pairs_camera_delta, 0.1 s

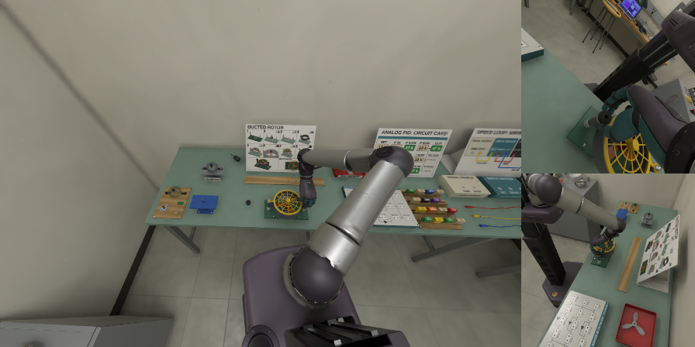R 238 137 885, 0 62 79, 15 78 -61, 25, tips 15 25 124, 24 65 126, 7 65 126, -10 40 66, -21 39 60. Base. Head -10 52. Camera 901, 0 -62 -79

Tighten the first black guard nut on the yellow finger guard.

position x=+0 y=+0 z=+1 rotation rx=+0.4 ry=+13.5 rz=+17.3 grip=-18 thumb thumb_x=+1 thumb_y=+13 thumb_z=-3 index index_x=-1 index_y=-8 index_z=-2 middle middle_x=-1 middle_y=-5 middle_z=-3 ring ring_x=+0 ring_y=+0 ring_z=-3 little little_x=+1 little_y=+0 little_z=-3 | base forward=+0 left=+0 turn_left=+0.0 | head pan=+0.1 tilt=-0.1
